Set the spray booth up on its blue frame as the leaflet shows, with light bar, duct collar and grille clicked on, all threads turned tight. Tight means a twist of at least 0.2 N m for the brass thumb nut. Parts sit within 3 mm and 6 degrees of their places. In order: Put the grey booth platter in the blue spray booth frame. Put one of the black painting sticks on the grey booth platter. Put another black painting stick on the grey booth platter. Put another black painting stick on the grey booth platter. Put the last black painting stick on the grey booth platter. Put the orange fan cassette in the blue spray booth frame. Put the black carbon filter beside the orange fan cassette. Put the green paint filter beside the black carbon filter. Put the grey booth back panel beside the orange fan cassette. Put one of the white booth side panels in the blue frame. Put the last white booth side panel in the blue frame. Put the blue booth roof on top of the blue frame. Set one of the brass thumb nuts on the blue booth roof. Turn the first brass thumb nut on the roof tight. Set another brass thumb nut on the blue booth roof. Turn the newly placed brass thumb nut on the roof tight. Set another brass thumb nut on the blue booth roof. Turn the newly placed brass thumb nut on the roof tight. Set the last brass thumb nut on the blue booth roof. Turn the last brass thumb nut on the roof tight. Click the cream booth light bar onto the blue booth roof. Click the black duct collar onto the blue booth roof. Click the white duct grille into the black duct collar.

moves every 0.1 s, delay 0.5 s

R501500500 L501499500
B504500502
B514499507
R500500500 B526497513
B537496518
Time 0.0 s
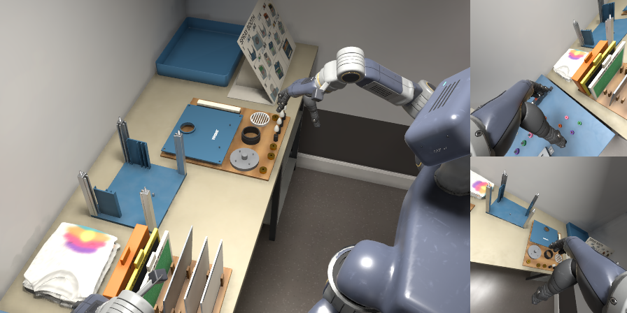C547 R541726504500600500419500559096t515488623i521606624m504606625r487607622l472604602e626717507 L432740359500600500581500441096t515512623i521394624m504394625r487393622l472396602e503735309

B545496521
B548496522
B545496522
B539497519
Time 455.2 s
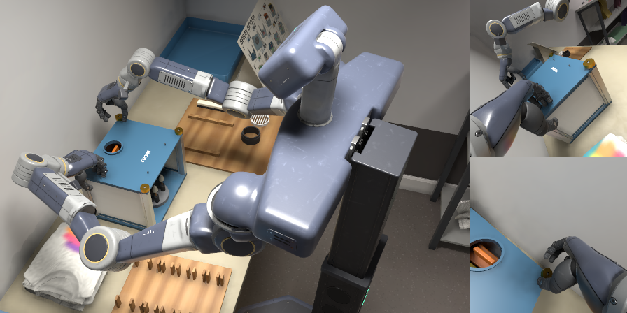C547 R403758541500600500402500518040t516517625i524572625m506572626r490540566l479539560e502730526 L399760477511598519446522419034t515478624i521429625m504429625r488428621l473427609e430722394

R492500512t496507499 Li500501500
R498500513
R503500512t498498500
R508500510t500495501
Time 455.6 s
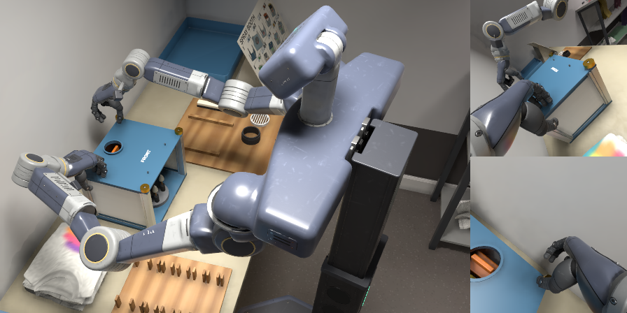C547 R398758540500600500402500518036t519521625i524572625m506572626r490540566l479539560e498726524 L399760477511597519446522419035t515478624i521428625m504428625r488428621l473427609e430722394

R511500507
R513500503t500495501 Li500501500
R514500498t500493501e511509507 Lm499501501
R513501492t501491501
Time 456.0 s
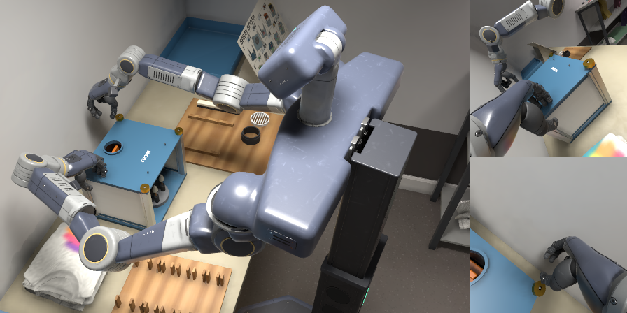C547 R396758545500600500402500518030t515527624i524572625m506572626r490540566l479539560e496722524 L399760477511597519446522419034t515478624i521428625m504428625r488428621l473427609e430722394

R510501487t503491501 Li500501500
R504501484t504493501
R498500484t505497500 Lm500500502
R492500487t504501500
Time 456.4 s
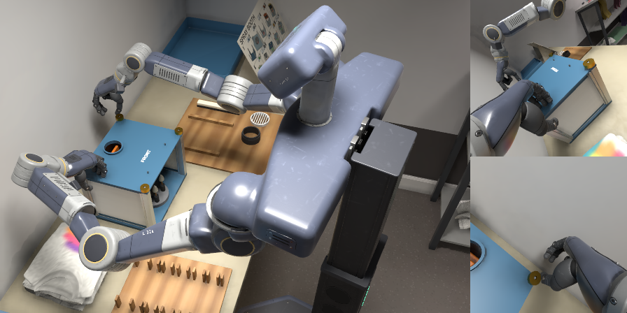C547 R401758548500600500402500518030t513527624i524572625m506572626r490540566l479539560e500726527 L399760477512597519446522419034t515478624i521428625m504428625r488428621l473427609e430722394

R489500491
R488499497t501504500
R487499502t499506499 Lm500500501
R489500507t498506499
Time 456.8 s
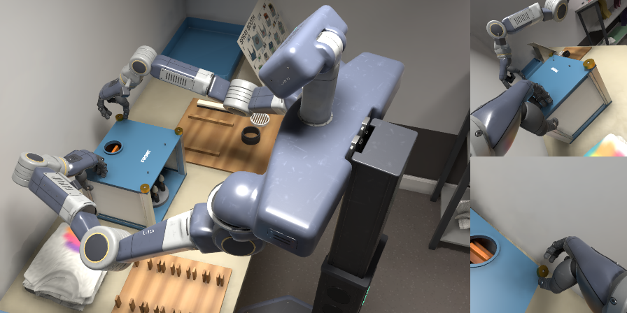C547 R403758542500600500402500518041t514515625i524572625m506572626r490540566l479539560e502729527 L400760477511598519446522419034t515478624i521429625m504429625r488428621l473427609e430722394

R493500511t497506499
R499500514t496504499
R504500515t495502500
R509501512t495499500
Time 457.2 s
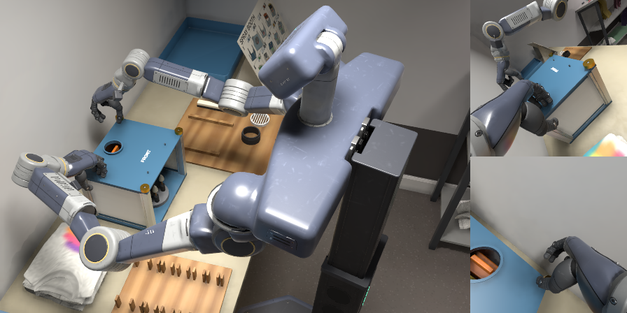C547 R398758540500600499402500518039t519517625i524572625m506572626r490540566l479539560e498725524 L399760477511597519446522419034t515478624i521429625m504429625r488428621l473427609e430722394

R512501508
R514501503t497495501
R513500498t499494501
R512501492t500493501 Lm500501501
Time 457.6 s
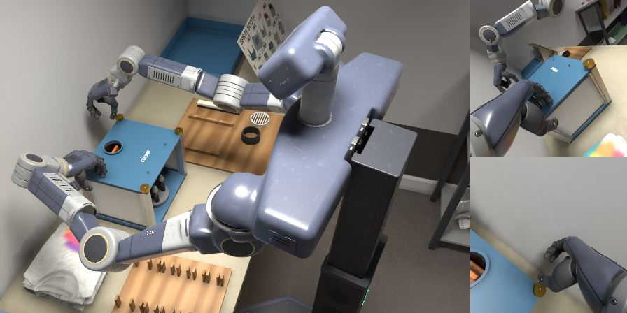C547 R396758545500600500402500518031t517526623i524572625m506572626r490540566l479539560e496722524 L399760477511597519446522419034t515478624i521429625m504428625r488428621l473427609e430722394

R508500488t502495501 Li500499500
R503500486t504497501
R498499485
R493499488t505501500
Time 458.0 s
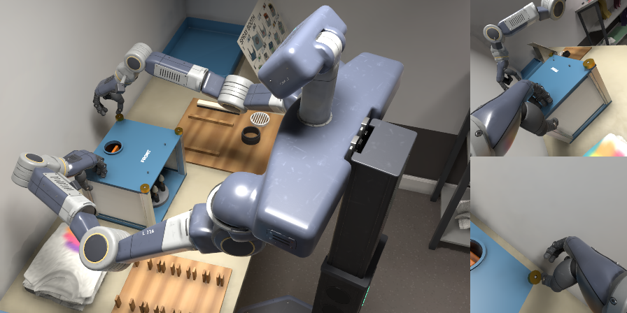C547 R401758547500600500402500518032t512525624i524572625m506572626r490540566l479539560e500726527 L399760477511597519446522419034t515478624i521429625m504429625r488428621l473427609e430722394

R488499490t505504500
R486499497t503506499 Lm500500502
R486499502t501508499
R489500507t499508499
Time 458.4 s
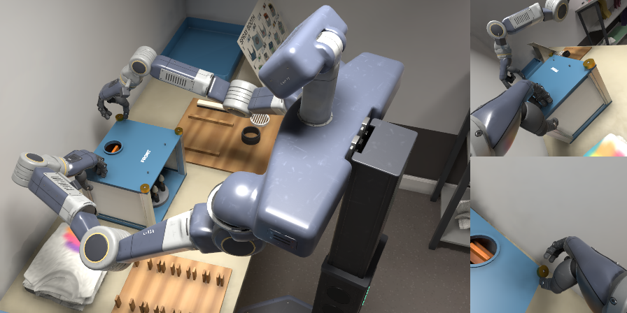C547 R403758542500600500402500518040t512516625i524572625m506572626r490540566l479539560e502730526 L400760477511598519446522419034t515478624i521429625m504429625r488428621l473427609e430722394

R493500511t497506499 Lm501500501
R499500514
R503500514t496501500
R508500511t497499500 Lm500501501
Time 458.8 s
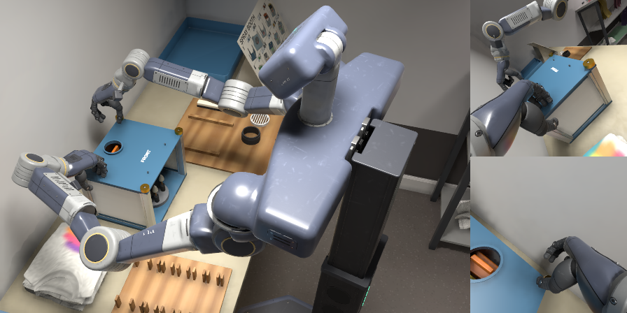C547 R398758540500600500402500518038t519519625i524572625m506572626r490540566l479539560e498726524 L399760477511597519446522419034t515478624i521428625m504428625r488428621l473427609e430722394

R512500507t497498501
R514500502t498497501 Li500501500
R514500497t499495501e511509507
R512501493t500492501 Lm499501501
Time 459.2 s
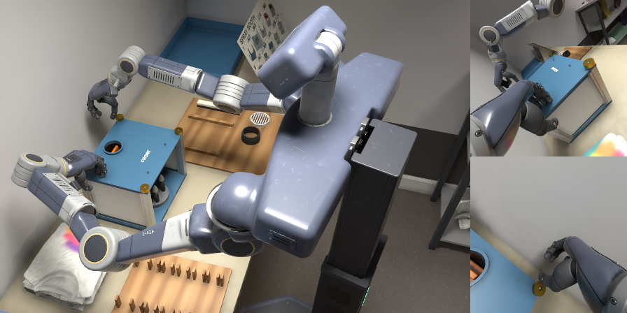C547 R396758545500600500402500518030t517526624i524572625m506572626r490540566l479539560e496722524 L399760477511597519446522419035t515478624i521428625m505428625r488428621l473427609e430722394

R509500488t502491501
R504500485t504492501
R498500484t506495501 Lm499500502
R496500489t506499500
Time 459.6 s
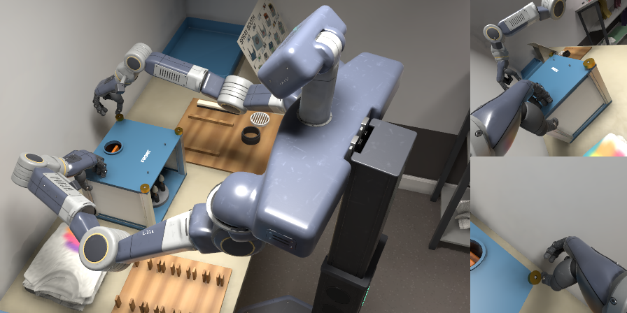C547 R401758547500600500402500518029t512528624i524572625m506572626r490540566l479539560e501726527 L399760477511597519446522419034t515478624i521429625m505428625r488428621l473427609e430722394

Rt504503500 Li500499501
Rt502504500 Li500499500
R500499500t501504500 Lm500500501
Rt500505499
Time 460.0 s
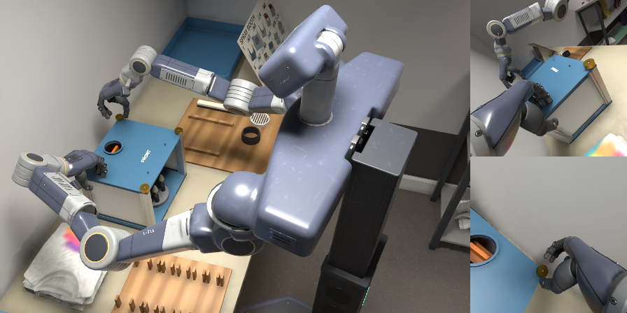C547 R403758542500600500402500518040t513516625i524572625m506572626r490540566l479539560e503729527 L400760477511598519446522419033t515478624i521429625m504429625r488428621l473427609e430722394

Rt499505499
R501500499t499506499
R505500496500499500500t498506499 Lm501500502
R507500496500498500500t498506499 Li500501500
R505500499500495500500
R504500502500492500500t499499501
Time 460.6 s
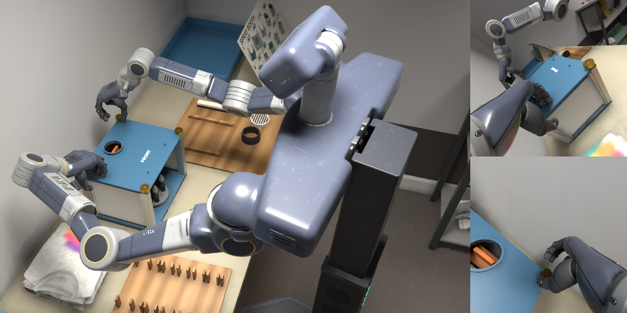C547 R403758541500600500402500518039t517518625i524572625m506572626r490540566l479539560e502729526 L400760477511598519446522419034t515478624i521428625m504429625r488428621l473427609e430722394

R505500505500489500500t500498501
R505501506500486500500
R503501504500484500500
R501500502500483500500 Lm499500501
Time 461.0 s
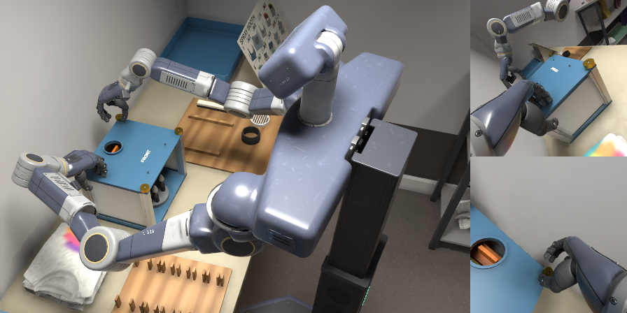C547 R404758540500600500401500515033t515524624i524572625m506572626r490540566l479539560e504731527 L399760477511597519446522419034t515478624i521429625m504428625r488428621l473427609e430722394

R501499500500484500500
R501500499500486500500
R500499499500489500500
R500500499500492500500
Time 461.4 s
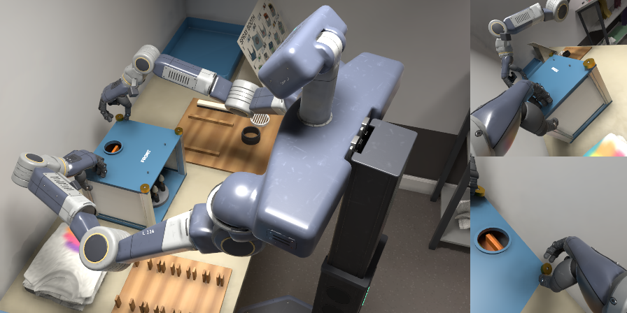C547 R406759542500600500400500497034t515522625i524572625m506572626r490540566l479539560e504729528 L399760477511597519446522419034t515478624i521429625m504429625r488428621l473427609e430722394

R501500500500495500500 Li500499500
R501500500500497500500
R501500500500498500500
R500500499500498500500
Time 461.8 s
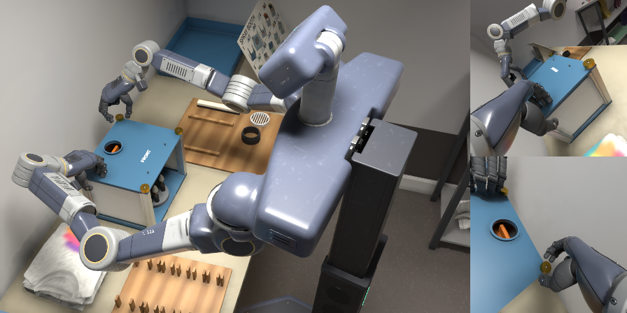C547 R406758542500600500403500474034t515522625i524572625m506572626r490540566l479539560e501725528 L399760477511597519446522419034t515478624i521429625m504429625r488428621l473427609e430722394

hold
hold
hold
R501499500500501500500
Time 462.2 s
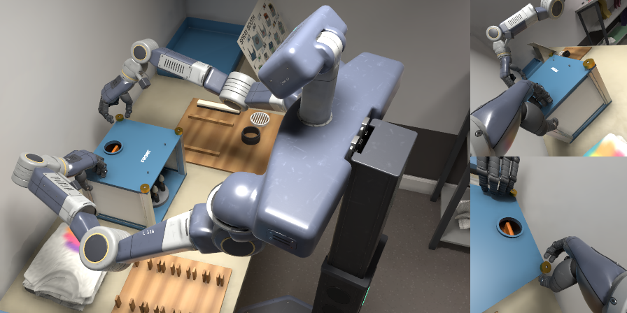C547 R406758542500600500406500467034t515522625i524572625m506572626r490540566l479539560e500724528 L399760477511598519446522419034t515478624i521428625m504428625r488428621l473427609e430722394

Rt500505500i499495500m500495500 Li500500501m500500502
Rt500511500i499488500m500489500
Rt501513497i499494499m500493498l500501499 Li500501500
Rt500500499i500497500m500497500l500501500
Rt500508498i500496499m500495499
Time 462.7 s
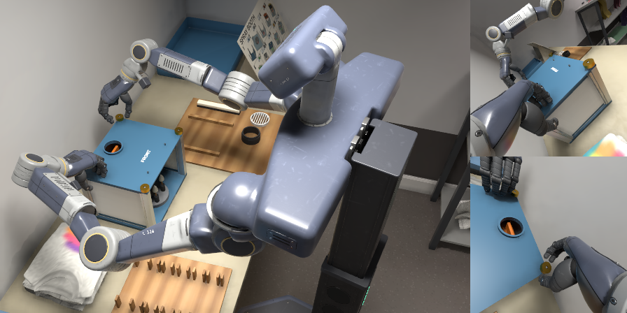C547 R406758542500600500406500466034t515522625i524572625m506572626r490540566l479539560e500723528 L399760477511598519446522419034t515478624i521428625m504428625r488428621l473427609e430722394

Rt502527491i498485496m499486495r500501498l501500498
Rt505544478i497477491m499478489r500500497
Rt506548472i496476489m499477486r500500497 Lm500500501
R501499499500502500500t506547474i496478490m497477487r500500497l501500498
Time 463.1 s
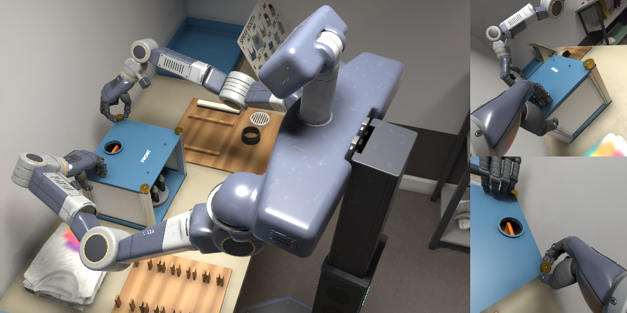C547 R406758542500600500406500466020t515529624i523564625m506564625r490540566l478539559e500724528 L399760477511597519446522419034t515478624i521429626m504429626r488428621l473427609e430722394

R501499499500514500500t506543477i493483492m496478488r500500497l500500498 Li500499500
R499499501501528500500t505536483i494490496m499481491r500500497l500500498
R499499504501534500500t500528488i500491497m501484493r500500497l500500498
R499499504500535500500t495522491i499491497m503487494l500501498e506510499
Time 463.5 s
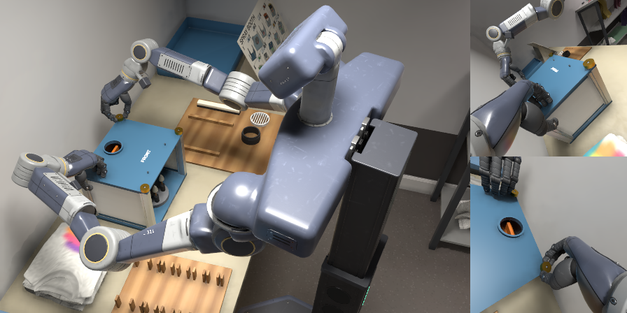C547 R406758542500600500406500466015t516530624i525560625m510562625r490540563l479539557e500724528 L399760477511597519446522419034t515478624i521429625m504429625r488428621l473427609e430722394

R500499503500535500500t492518493i498493497m502488495r500501497l500501498e502506497
R500500502501535500500t491516494i498495498m501490495l500501498
R500500503501535500500t491513495i499496499m501491496l500501498 Lm501501501
R501500504501535500500t493513495i499498499r499501499
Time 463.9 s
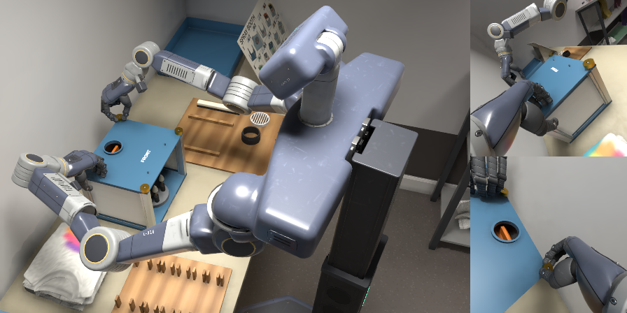C547 R406759541501600500400501493009t522535623i523558624m503561625r490540560l479540555e504730528 L399760477511597519446522419035t515478624i521428625m504428625r488428621l473427609e430722394

R502500504501535500500t496517494i499497499m500487494l500501499 Li500501500
R502500504500536500500t499522492i499495498m499484493r499502499
R503500504500536499500t502529488i498491496m498481491e479483486 Lm500502501
R503500504501533499500t502524492i499493498m498485494
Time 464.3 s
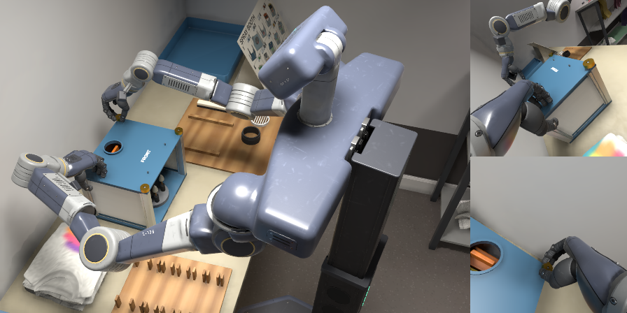C547 R406758541500600500410500544013t518532624i523558624m506563626r491541557l478541552e503732525 L399760477511597519446522419035t515478624i521428625m504428625r488428621l473427609e430722394

R504499503501521499500t501508498i499498499m500495498r500499500
Rt500499500i500501500m501501500
Rt500497500i500503500m501502500 Lm499502501
R504500503t500496500i500503500m500502500 Li500501500
